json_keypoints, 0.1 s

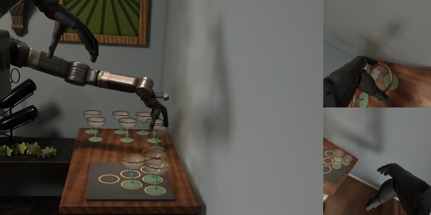R 373 -291 501, 0 0 -100, 100 0 0, 96, tips 15 -12 123, 21 106 124, 4 106 125, -13 107 122, -28 104 102. L 656 393 110, 0 0 -100, -61 -79 0, 96, tips 15 12 123, 24 -104 125, 6 -106 125, -10 -40 66, -22 -39 59. Camera 559 -1388 641, 6 97 -24, 100 -4 6
{"right": {"points": [373.3, -291.3, 621.0, 315.3, -291.5, 501.0, 431.3, -291.5, 501.0], "thumb": [15.0, -12.0, 123.1], "index": [21.1, 105.6, 124.2], "middle": [3.9, 106.3, 125.3], "ring": [-12.5, 106.7, 121.6], "little": [-28.2, 104.4, 102.2]}, "left": {"points": [656.4, 392.7, 230.0, 620.6, 346.9, 110.0, 691.6, 438.7, 110.0], "thumb": [14.9, 12.1, 123.0], "index": [23.8, -104.0, 124.9], "middle": [6.0, -106.0, 125.3], "ring": [-10.0, -39.8, 65.7], "little": [-21.5, -38.8, 59.2]}}

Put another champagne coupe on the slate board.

{"right": {"points": [373.1, -291.3, 621.0, 315.2, -291.5, 501.0, 431.2, -291.4, 501.1]}, "left": {"points": [656.3, 392.2, 219.8, 620.7, 346.5, 99.8, 691.7, 438.2, 99.8], "thumb": [15.0, 12.2, 123.3], "index": [23.8, -105.3, 124.7], "ring": [-10.0, -39.9, 65.9], "little": [-21.3, -38.8, 59.3]}}
